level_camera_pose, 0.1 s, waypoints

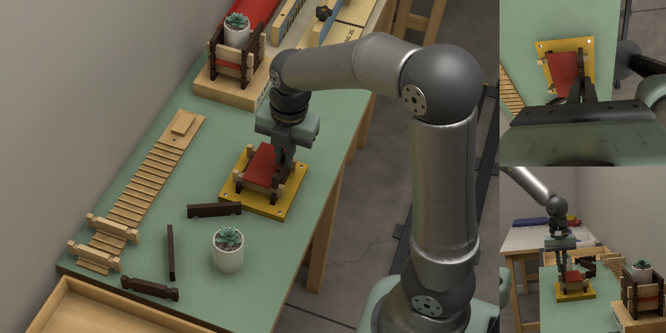R 92 1035 915, 0 100 0, 93 0 -38, 8. Camera 1135, 2 76 65, 100 -2 0
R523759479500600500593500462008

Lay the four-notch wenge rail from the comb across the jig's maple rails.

R523759479500600500593500463000
